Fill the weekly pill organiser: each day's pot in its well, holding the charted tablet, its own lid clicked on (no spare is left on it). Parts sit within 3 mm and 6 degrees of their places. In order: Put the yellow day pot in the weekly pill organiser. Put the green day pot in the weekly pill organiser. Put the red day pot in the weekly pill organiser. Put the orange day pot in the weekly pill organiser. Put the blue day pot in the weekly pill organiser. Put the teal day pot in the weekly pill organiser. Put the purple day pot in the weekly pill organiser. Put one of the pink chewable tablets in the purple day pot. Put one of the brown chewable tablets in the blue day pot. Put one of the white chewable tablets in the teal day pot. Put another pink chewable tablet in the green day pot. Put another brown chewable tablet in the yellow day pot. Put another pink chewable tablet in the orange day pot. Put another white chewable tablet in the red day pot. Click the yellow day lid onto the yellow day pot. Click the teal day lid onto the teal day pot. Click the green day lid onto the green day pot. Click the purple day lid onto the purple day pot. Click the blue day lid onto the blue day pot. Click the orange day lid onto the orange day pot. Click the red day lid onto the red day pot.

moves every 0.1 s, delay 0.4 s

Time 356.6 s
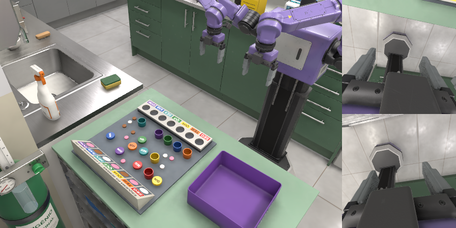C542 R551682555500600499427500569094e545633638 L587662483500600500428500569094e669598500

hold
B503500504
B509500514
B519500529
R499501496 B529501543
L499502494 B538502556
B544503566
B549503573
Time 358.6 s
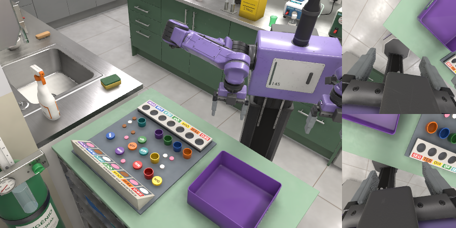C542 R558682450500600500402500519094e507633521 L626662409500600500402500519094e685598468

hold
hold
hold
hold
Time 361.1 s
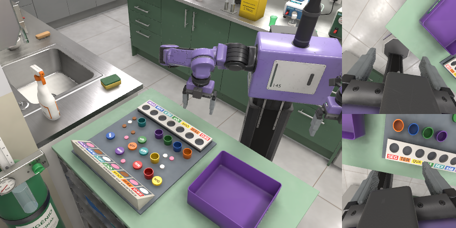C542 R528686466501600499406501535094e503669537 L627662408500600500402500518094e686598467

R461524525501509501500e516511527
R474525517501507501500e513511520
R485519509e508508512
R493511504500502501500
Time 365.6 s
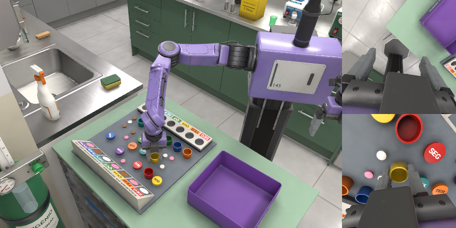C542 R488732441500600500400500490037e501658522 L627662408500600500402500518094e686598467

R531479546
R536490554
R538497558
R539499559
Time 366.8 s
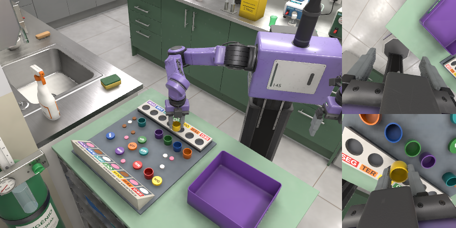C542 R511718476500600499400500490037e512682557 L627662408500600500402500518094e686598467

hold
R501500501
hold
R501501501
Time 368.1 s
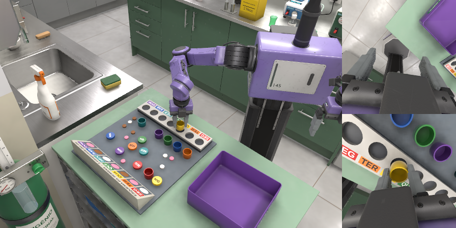C542 R515725481500600500400500490037e518687563 L627662408500600500402500518094e686598467

hold
hold
hold
R500500500500500500517
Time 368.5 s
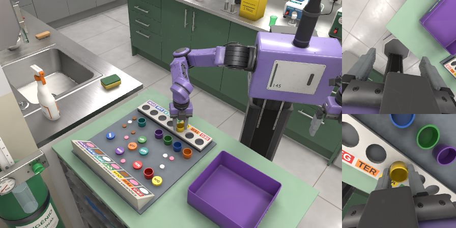C542 R515728481500600500400500490037e519689564 L627662408500600500402500518094e686598467

hold
hold
hold
R500493500
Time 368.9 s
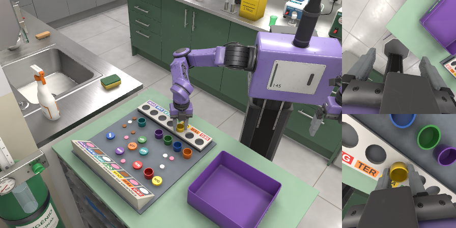C542 R515729481500600500400500490042e519689564 L627662408500600500402500518094e686598467

R500481500
R494474493
R482474480
R471482467500500500494e474484468
R464492459
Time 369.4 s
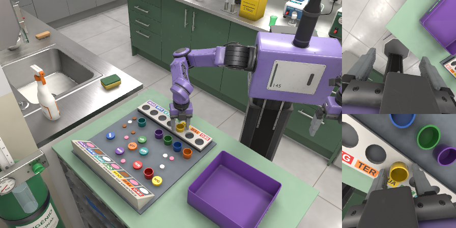C542 R515728481500600500400500490054e519689564 L627662408500600500402500518094e686598467

R466502461
R474512471
R484514483
R492511492
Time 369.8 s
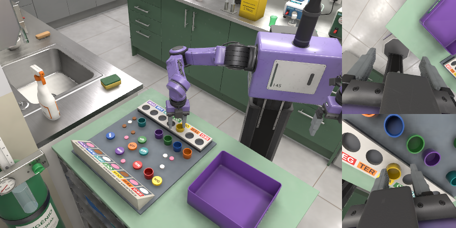C542 R509721476500600500400500490048e514684559 L627662408500600500402500518094e686598467

hold
hold
hold
hold
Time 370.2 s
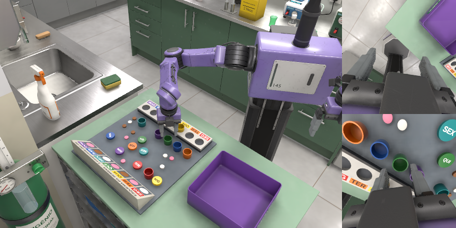C542 R502724467500600500400501490048e508680550 L627662408500600500402500518094e686598467

hold
R501509500
R501517501
R500523501
R500521500
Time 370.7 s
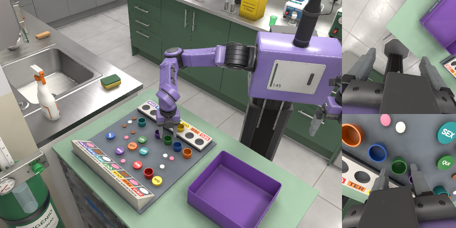C542 R501725466500600500400500490048e508680549 L627662408500600500402500518094e686598467

R500515500
hold
hold
R500500500500500500485
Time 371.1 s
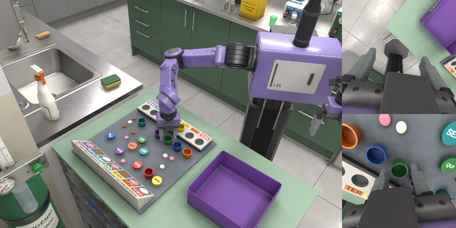C542 R501729466500600500400500490048e509681550 L627662408500600500402500518094e686598467

R500500500
hold
hold
R500498500
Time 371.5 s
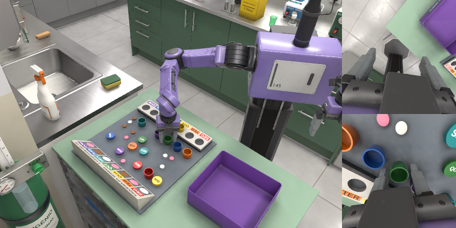C542 R501732466500600500400500490048e509682550 L627662408500600500402500518094e686598467

R500489500
R501478502e500500500
R502465509
R503459519
R505466535
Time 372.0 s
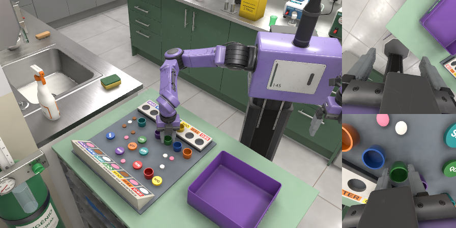C542 R501732466500600500400500490037e509682550 L627662408500600500402500518094e686598467

R507478549
R508490555
R507498553e534517541
R506503541
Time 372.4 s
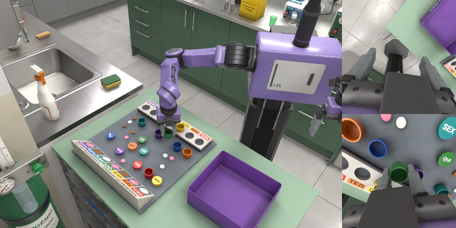C542 R502722469500600499400500490037e509682551 L627662408500600500402500518094e686598467

R504507529
hold
R501504508
hold
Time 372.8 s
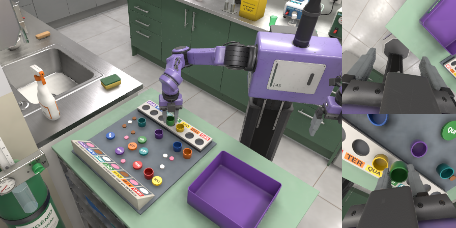C542 R504719485500600499400500490037e517686563 L627662408500600500402500518094e686598467

hold
hold
hold
R501507500e502501502
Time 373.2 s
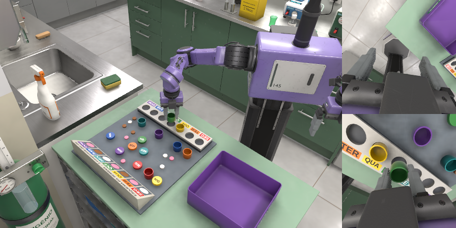C542 R504720490500600500400500490037e523689568 L627662408500600500402500518094e686598467

R501514501e504500504
R501518501
R500517501
R500515501
R500512500
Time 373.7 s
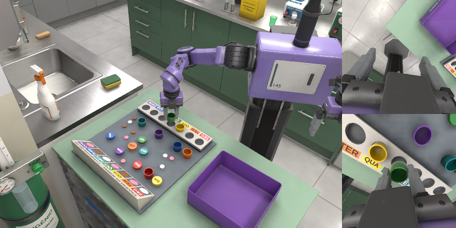C542 R505721490500600500400500490037e523689569 L627662408500600500402500518094e686598467

R500510500
R500508500
hold
hold
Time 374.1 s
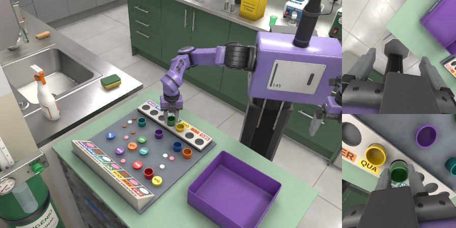C542 R505726491500600500400500490037e525690570 L627662408500600500402500518094e686598467

hold
hold
R500500500500500500517
hold
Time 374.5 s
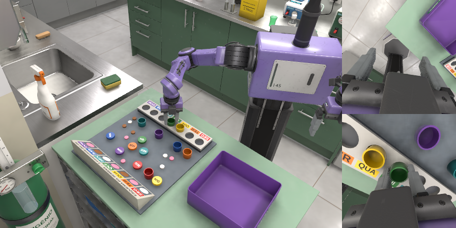C542 R504729491500600500400500490037e526691570 L627662408500600500402500518094e686598467

hold
hold
R501493500
R501481500
R497474490500499500500
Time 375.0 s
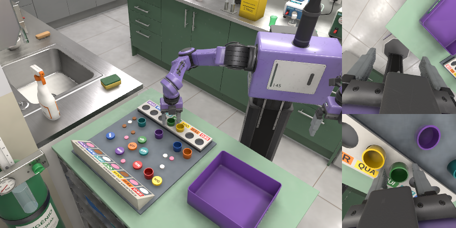C542 R504729491500600500400500490054e526691570 L627662408500600500402500518094e686598467

R492474472500497500500e470481476
R485482453500496500494
R480490437500494500500
R477496428500494500500
R476498425500493500500
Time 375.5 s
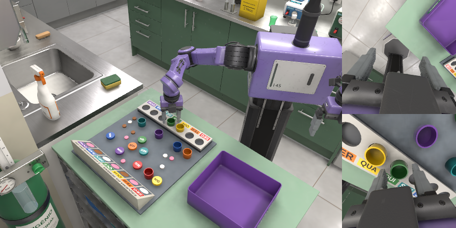C542 R504725490500600500400500490054e524689570 L627662408500600500402500518094e686598467

R476499424500493501500
R476498424499493501500
R476499423499494501500
R475500423499494501500
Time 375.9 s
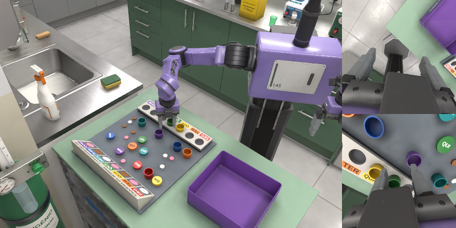C542 R499721474501600500401501485048e511681555 L627662408500600500402500518094e686598467

R475502425499494501500
R476504428498494501500
R481508438498494501500
R486512452
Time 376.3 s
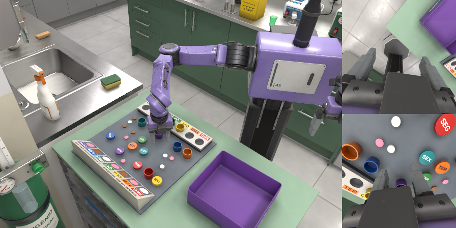C542 R492720451501600501402501478048e502666534 L627662408500600500402500518094e686598467

R492513469498497501500
R495510483
hold
hold
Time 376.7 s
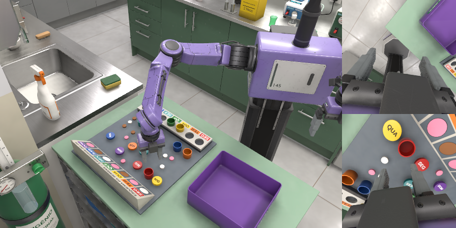C542 R485721430501600502404501472048e503650509 L627662408500600500402500518094e686598467

hold
hold
R500509501
R499517502
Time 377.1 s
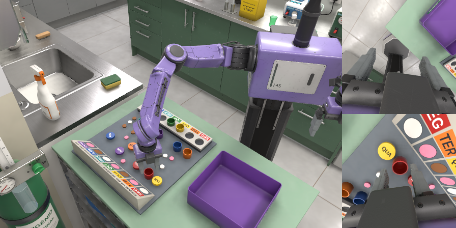C542 R483725422500600501405500470048e506649499 L627662408500600500402500518094e686598467

R499523503
R499521502
R500515501
hold
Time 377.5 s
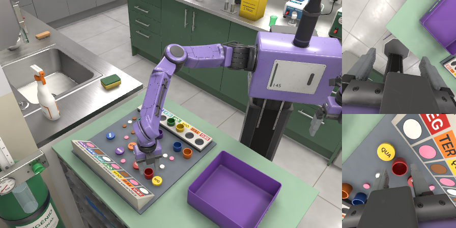C542 R483726422500600500405500470048e506650499 L627662408500600500402500518094e686598467

hold
R500501500500500500485
R500500500
hold
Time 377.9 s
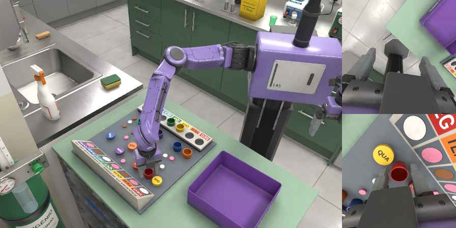C542 R482732422500600500405500470048e506651499 L627662408500600500402500518094e686598467

hold
R500498500
R500487500
R502474501
R511463509
R523459518e491494533
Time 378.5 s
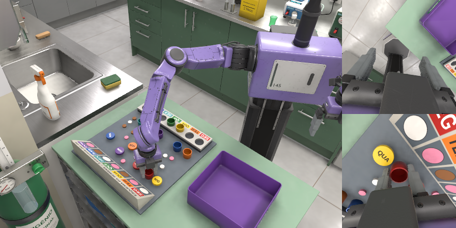C542 R483732422500600500405500470037e506652498 L627662408500600500402500518094e686598467

R538468530
R550480539
R557491544
R560497546
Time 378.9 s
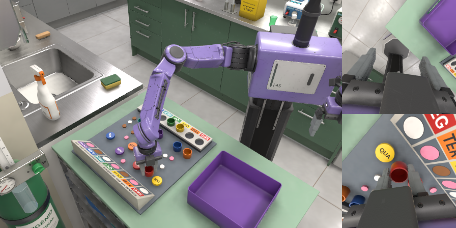C542 R483727422500600500405500470037e506650500 L627662408500600500402500518094e686598467

R562499547
R562500547
R563500548
R562500547
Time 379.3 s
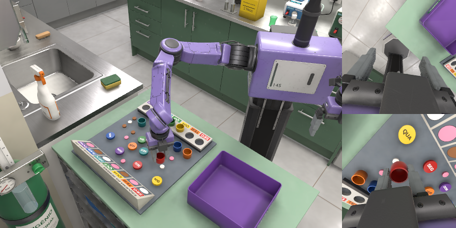C542 R496719433499600499405499470037e502651515 L627662408500600500402500518094e686598467

R558501545
R551502540
R540504531
R529507523
